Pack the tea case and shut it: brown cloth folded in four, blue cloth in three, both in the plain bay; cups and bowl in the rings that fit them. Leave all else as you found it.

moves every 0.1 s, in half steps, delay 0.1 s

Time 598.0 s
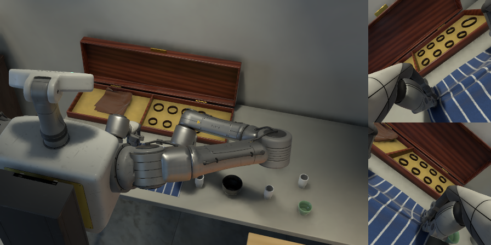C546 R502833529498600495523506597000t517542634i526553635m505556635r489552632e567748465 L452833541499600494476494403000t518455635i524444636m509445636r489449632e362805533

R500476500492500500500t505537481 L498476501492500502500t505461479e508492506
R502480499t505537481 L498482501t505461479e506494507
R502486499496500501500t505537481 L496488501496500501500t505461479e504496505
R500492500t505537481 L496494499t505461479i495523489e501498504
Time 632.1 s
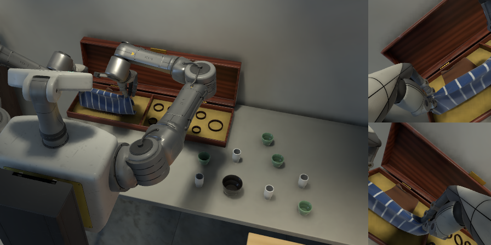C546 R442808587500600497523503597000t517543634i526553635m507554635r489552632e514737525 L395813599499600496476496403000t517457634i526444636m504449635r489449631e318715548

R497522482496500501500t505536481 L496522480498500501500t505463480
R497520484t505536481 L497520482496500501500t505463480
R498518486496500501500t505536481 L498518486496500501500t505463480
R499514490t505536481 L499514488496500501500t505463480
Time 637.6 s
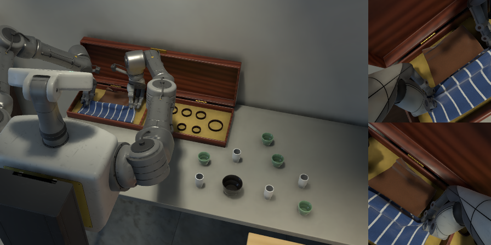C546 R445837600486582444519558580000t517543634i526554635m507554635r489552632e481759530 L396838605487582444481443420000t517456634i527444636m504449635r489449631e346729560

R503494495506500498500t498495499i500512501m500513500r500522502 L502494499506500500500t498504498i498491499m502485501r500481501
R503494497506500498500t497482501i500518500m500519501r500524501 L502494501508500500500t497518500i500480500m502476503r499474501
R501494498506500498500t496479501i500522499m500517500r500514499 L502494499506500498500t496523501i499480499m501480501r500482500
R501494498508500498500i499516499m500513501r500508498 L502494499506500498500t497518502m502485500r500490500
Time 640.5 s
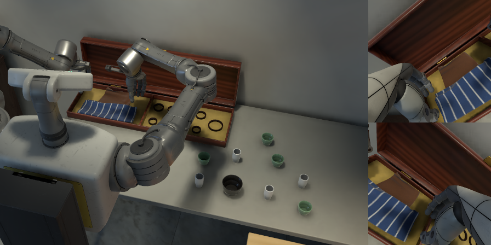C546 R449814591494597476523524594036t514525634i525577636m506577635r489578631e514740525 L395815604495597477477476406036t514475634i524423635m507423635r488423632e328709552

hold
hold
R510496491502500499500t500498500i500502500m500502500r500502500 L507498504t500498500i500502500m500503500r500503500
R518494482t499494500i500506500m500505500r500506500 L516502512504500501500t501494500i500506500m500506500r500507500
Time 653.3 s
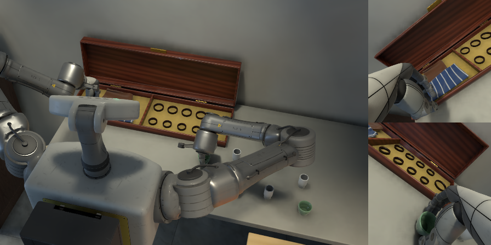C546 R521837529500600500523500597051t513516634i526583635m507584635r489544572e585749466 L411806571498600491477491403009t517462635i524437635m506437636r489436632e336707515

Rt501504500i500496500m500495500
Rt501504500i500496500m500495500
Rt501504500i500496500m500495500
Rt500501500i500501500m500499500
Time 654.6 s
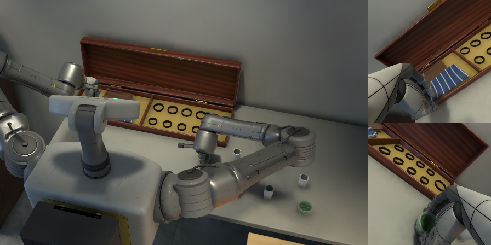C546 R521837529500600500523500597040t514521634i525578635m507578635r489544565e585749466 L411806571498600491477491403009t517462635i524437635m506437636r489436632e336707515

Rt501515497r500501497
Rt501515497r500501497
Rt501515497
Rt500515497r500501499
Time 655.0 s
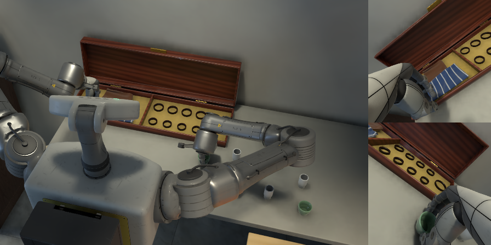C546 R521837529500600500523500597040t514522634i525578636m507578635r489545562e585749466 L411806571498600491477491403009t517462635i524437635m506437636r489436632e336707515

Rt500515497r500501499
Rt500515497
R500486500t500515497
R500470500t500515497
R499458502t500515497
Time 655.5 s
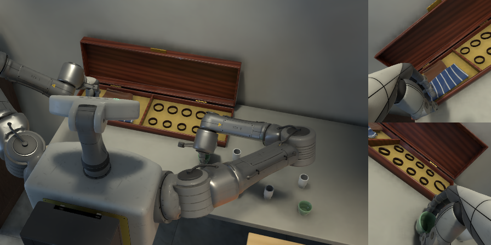C546 R521836530500600500523500597040t514522634i525578636m507578635r489546560e585748466 L411806571498600491477491403009t517462635i524437635m506437636r489436632e336707515

R496454507t500515497
R490458517t500515497
R483466528t500515497
R474474539t500515497
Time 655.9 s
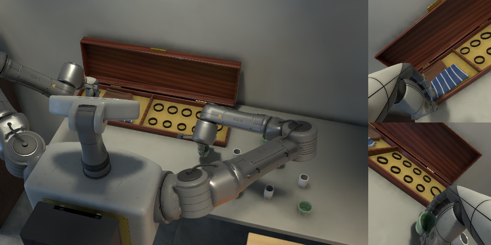C546 R520827533500600500523500597040t514522634i525578636m507578635r489546560e585743467 L411805571498600491477491403009t517462635i524437635m506437636r489436632e336707515

R465476550t500515497
R459480558t500515497
R453482562t500515497
R454486563502500499500t500515497i500493498
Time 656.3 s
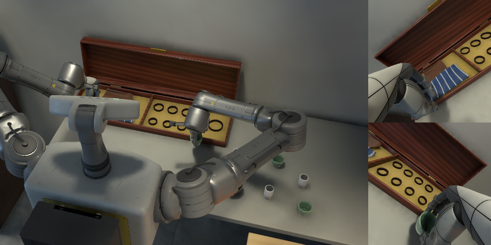C546 R511822546500600499523501597040t514522634i525578636m507578635r489546560e576742478 L411806571498600491477491403009t517462635i524437635m506437636r489436632e336707515

R454488563t500515497
R457492560t500515497
R461494557t500515497
R462498557t500515497
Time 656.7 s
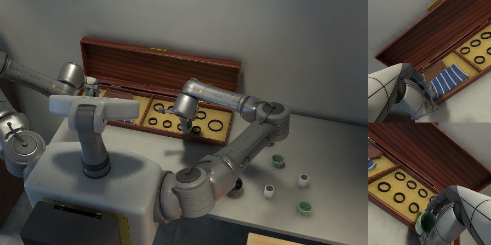C546 R502821559500600500523500597040t514522634i526578635m507578635r489546560e566743488 L410806571498600491477491403009t517462635i524437635m506437636r489436632e336707515

R462500557t500515497
R461500557t500515497
R461500557t500515497
R462500557t500515497
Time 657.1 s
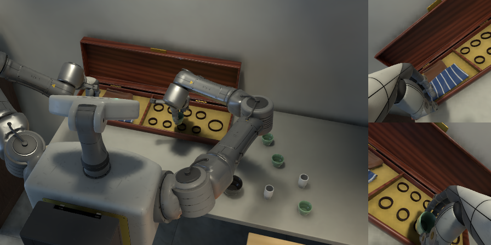C546 R493821572500600499523501597040t514522634i526578635m507578635r489546560e554745496 L410806571498600491477491403009t517462635i524437635m506437636r489436632e336707515

R462500557t500515497
R462500557t500515497
R464502556t500515497
R466504554t500515497
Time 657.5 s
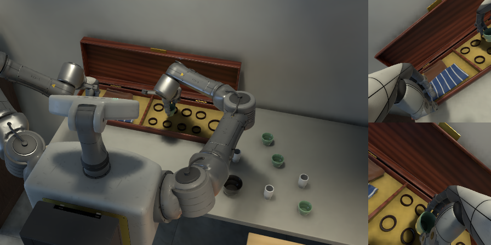C546 R486822584500600499523501597040t514522634i526578635m507578635r489546560e544747501 L410806571498600491477491403009t517462635i524437635m506437636r489436632e336707515

R467504551t500515497
R471506550t500515497
R472508548t500515497
R477516542t500515497
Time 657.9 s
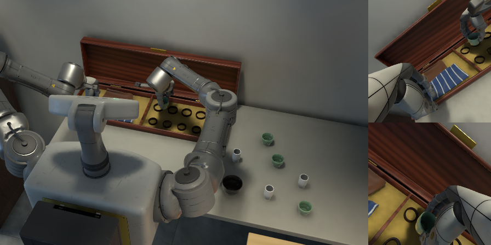C546 R479824595500600499523501597040t514522634i526578635m507578635r489546560e530749505 L410806571498600491477491403009t517462635i524437635m506437636r489436632e336707515

R481526535t500515497
R486530525t500515497
R492524515t500515497
R498512507t500515497
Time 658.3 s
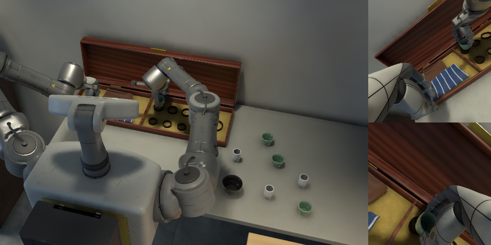C546 R474830603500600499523501597040t514522634i526578635m507578635r489546560e515754507 L410806571498600491477491403009t517462635i524437635m506437636r489436632e336707515

Rt500515497
Rt500515497
R503498495t500515497
Rt500515497
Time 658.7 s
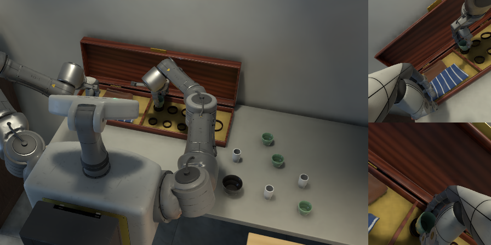C546 R474830603500600500523500597040t514522634i526578635m507578635r489546560e515755507 L410806571498600491477491403009t517462635i524437635m506437636r489436632e336707515

Rt500515497
Rt500515497
R503498495t500515497
Rt500515497
Rt500515497
R501496496t500515497
Rt500515497
Rt500515497
R501500498t500515497
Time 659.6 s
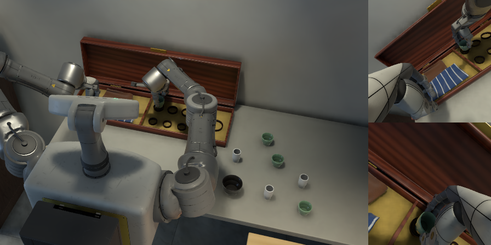C546 R474831603500600500523500597040t514522634i526578635m507578635r489546560e515755507 L410806571498600491477491403009t517462635i524437635m506437636r489436632e336707515

R499504498t500515497
R499508498t500515497
R502508499t500515497
R501510498t500515497
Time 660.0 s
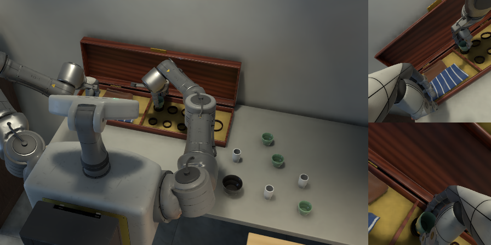C546 R474832604500600500523500597040t514522634i526578635m507578635r489546560e514756507 L410806571498600491477491403009t517462635i524437635m506437636r489436632e336707515

R501510498t500515497
R501510496t500515497
R501508496t500515497
R501506496t500515497
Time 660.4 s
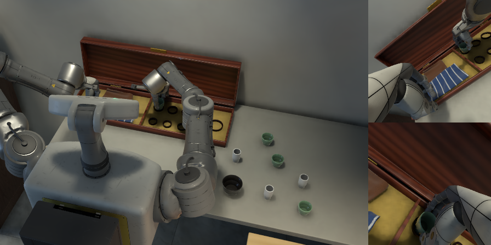C546 R474835604500600500523500597040t514522634i526578635m507578635r489546560e512757507 L410806571498600491477491403009t517462635i524437635m506437636r489436632e336707515

Rt500515497
R503500495t500514497i499493499
Rt500514497
Rt500514497
Rt500514498
Rt500514498
Rt500514498
Rt500509498i499495499m500495498
Rt500502500i500499500m500499500
Rt500499500i500501500m500501500
hold
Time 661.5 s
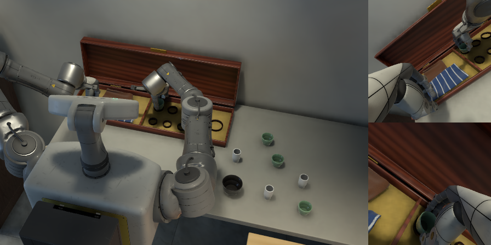C546 R474836604500600500523500597040t514521634i526578635m507578635r489546560e511758507 L410806571498600491477491403009t517462635i524437635m506437636r489436632e336707515

Rt500499500i500501500m500501500
Ri500501500m500501500
Rt499496500i500504500m500504500
Rt499493500i500507500m500508500r500498504
Ri499508500m500508500r500497507
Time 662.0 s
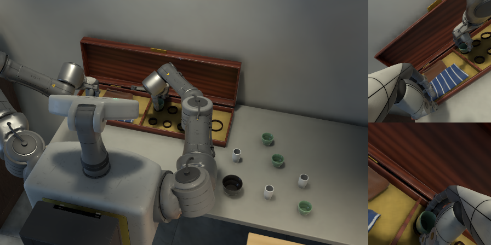C546 R474836604500600500523500597045t513519634i526581635m507581636r489546560e511758507 L410806571498600491477491403009t517462635i524437635m506437636r489436632e336707515

Rm500506500r500497507
Rr500499506
Rr500500505
hold
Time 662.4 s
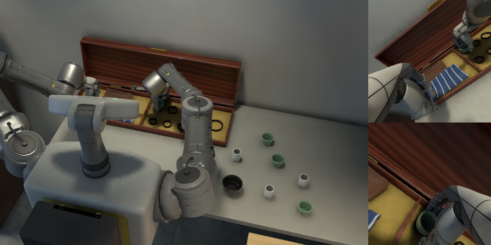C546 R474836604500600500523500597059t512513634i525589635m507589636r489543568e511758507 L410806571498600491477491403009t517462635i524437635m506437636r489436632e336707515

hold
R501492496
R503476495
R505458494
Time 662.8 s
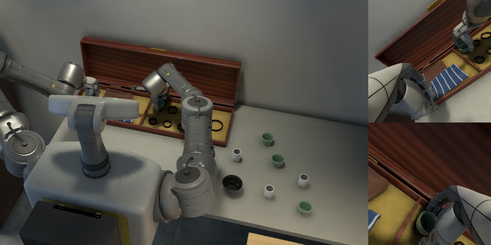C546 R474836604500600500523500597059t512513634i525589635m507589635r489543571e511758507 L410806571498600491477491403009t517462635i524437635m506437636r489436632e336707515

R512446492
R527444486
R547452476
R564466469
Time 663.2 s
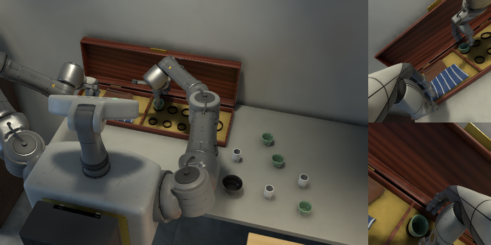C546 R476826603500600501523499597059t512513634i525589635m507589635r489543571e519752507 L410806571498600491477491403009t517462635i524437635m506437636r489436632e336707515

R570482467
R568494470
R568498470
R570496467e564506475
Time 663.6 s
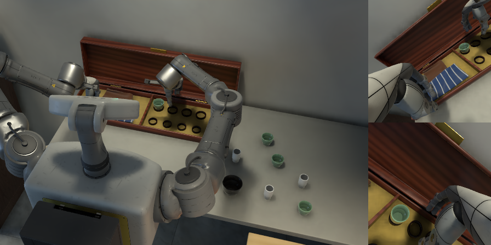C546 R490822597500600501523499597059t512513634i525589635m507589635r489543571e536748504 L411806571498600491477491403009t517462635i524437635m506437636r489436632e336707515

R573496466
R575498465
R576498467
R577498465
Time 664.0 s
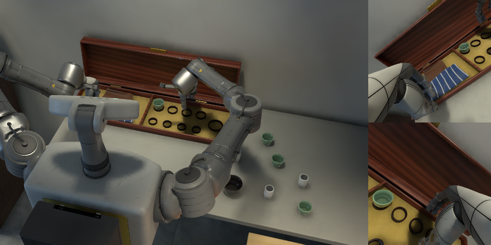C546 R507821590500600501523499597059t512513634i525589635m507589635r489543571e554747496 L410806571498600491477491403009t517462635i524437635m506437636r489436632e336707515

R577496465
R577496465
R577498465
R579498464
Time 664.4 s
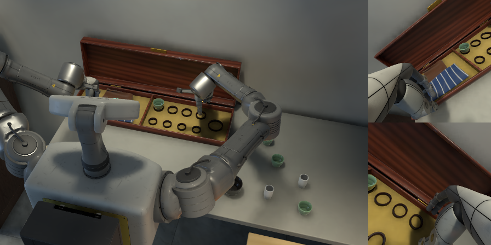C546 R524821583500600501523499597059t512513634i525589635m507589635r489543571e567745487 L410806571498600491477491403009t517462635i524437635m506437636r489436632e336707515

R581498464
R579500464
R579498464
R577498465
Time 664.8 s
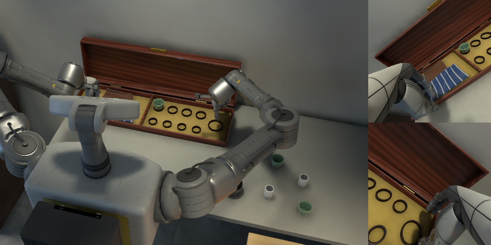C546 R540821576500600501523499597059t512513634i525589635m507589635r489543571e578744476 L411806571498600491477491403009t517462635i524437635m506437636r489436632e336707515

R577498465
R576498467
R575498465
R575498465
